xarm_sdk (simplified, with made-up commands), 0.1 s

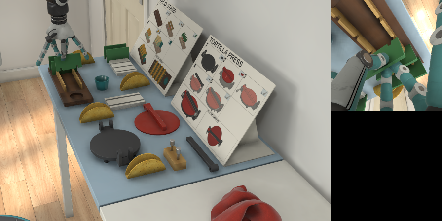R 490 84 118, 1 3 -100, 35 94 3, 2, tips 0 -8 146, 100 -33 140, 5 7 148, -6 8 148, -91 -30 145. Base. Camera -405 -1448 921, 59 62 -51, 73 -68 3
arm.set_servo_cartesian([489.6, 84.3, 117.7, 178.2, 0.1, 159.7])
arm.set_gripper_position(9)
arm.move_thumb(0.0, -7.8, 145.8)
arm.move_index(99.8, -32.6, 140.1)
arm.move_middle(5.2, 7.2, 147.7)
arm.move_ring(-6.3, 7.6, 147.6)
arm.move_little(-91.2, -29.7, 144.8)
base.move(0.0, 0.0, 0.0)

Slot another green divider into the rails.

arm.set_servo_cartesian([482.0, 88.2, 114.8, 178.2, -0.2, 159.8])
arm.set_gripper_position(28)
arm.move_thumb(0.0, 10.5, 133.5)
arm.move_index(99.7, -32.6, 140.2)
arm.move_middle(-7.7, -10.9, 133.7)
arm.move_ring(4.7, -6.4, 136.5)
arm.move_little(-91.2, -29.7, 143.8)
base.move(0.0, -0.2, 0.0)
